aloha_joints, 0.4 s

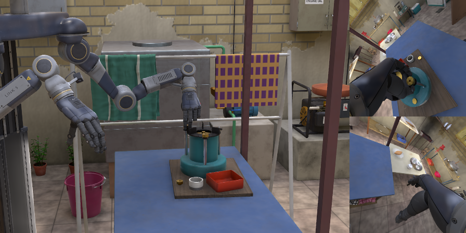R joints 54 57 -66 120 40 -98 40, 463 -203 331, 0 0 -100, 100 0 0, 96, tips 15 -12 123, 21 106 124, 4 106 125, -13 107 122, -28 104 102. L joints 61 47 -16 59 51 -110 -92, 428 496 204, 0 0 -100, -55 84 0, 27, tips 15 -22 124, 24 -64 126, 6 -65 125, -10 -40 66, -21 -39 59. Torso joints 714. Base. Camera 1268 -1162 735, -46 85 -26, 88 48 -1
[1.061, 0.825, -0.282, 1.031, 0.884, -1.913, -1.597, 0.28, 0.015, -0.022, 0.124, 0.024, -0.064, 0.126, 0.006, -0.065, 0.125, -0.010, -0.040, 0.066, -0.021, -0.039, 0.059, 0.945, 0.987, -1.151, 2.090, 0.690, -1.715, 0.706, 1.00, 0.015, -0.012, 0.123, 0.021, 0.106, 0.124, 0.004, 0.106, 0.125, -0.013, 0.107, 0.122, -0.028, 0.104, 0.102, 0.714, 0.000, 0.000, 0.000]

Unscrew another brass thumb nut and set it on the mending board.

[1.070, 0.775, -0.254, 1.111, 0.860, -1.872, -1.483, 0.20, 0.015, -0.022, 0.124, 0.024, -0.054, 0.126, 0.006, -0.056, 0.126, -0.010, -0.040, 0.066, -0.021, -0.039, 0.059, 0.945, 0.987, -1.151, 2.090, 0.691, -1.715, 0.706, 1.00, 0.015, -0.012, 0.123, 0.021, 0.106, 0.124, 0.004, 0.106, 0.125, -0.013, 0.107, 0.122, -0.028, 0.104, 0.102, 0.714, 0.000, 0.000, 0.000]
